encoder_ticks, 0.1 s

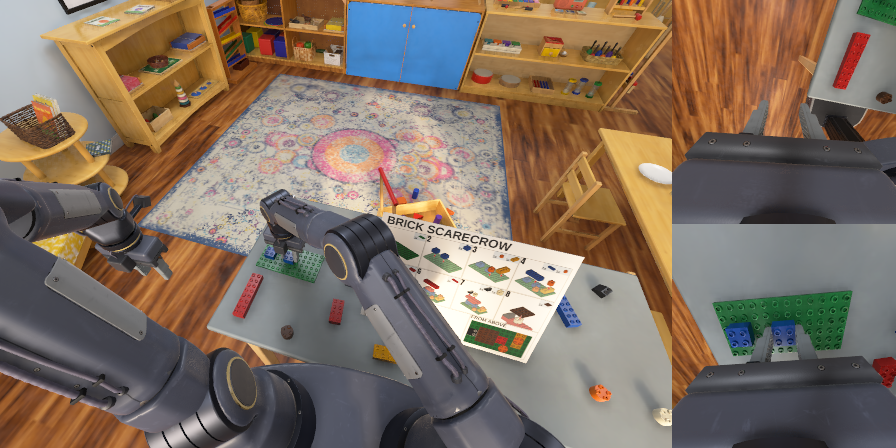R joints -47 90 -6 42 -9 63 57, 471 246 31, 0 0 -100, -11 -99 0, 31. L joints 32 7 -16 111 -16 48 -37, 279 488 186, 0 0 -100, 2 -100 0, 45. Torso joints 501. Base. Camera 47 18 768, 61 12 -78, 20 -98 0
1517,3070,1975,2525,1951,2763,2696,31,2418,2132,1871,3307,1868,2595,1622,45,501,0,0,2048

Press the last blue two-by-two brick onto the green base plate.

1516,3074,1975,2519,1951,2765,2696,16,2418,2131,1871,3308,1868,2594,1622,45,501,0,0,2048
